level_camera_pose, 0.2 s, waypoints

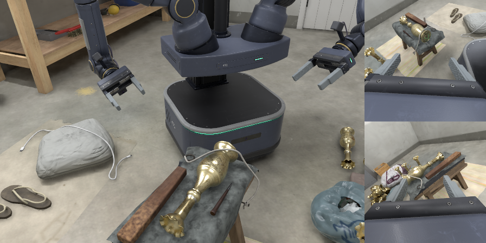R -184 461 828, 54 20 -81, -82 33 -46, 80. L 363 418 821, -79 50 -35, -28 22 93, 110. Camera 934, -2 56 83, 100 4 0
R454615457554520419418533454080 L591604455421550465472522593110

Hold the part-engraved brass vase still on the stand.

R458621457556520419418529451046 L581607452429559461463516591110
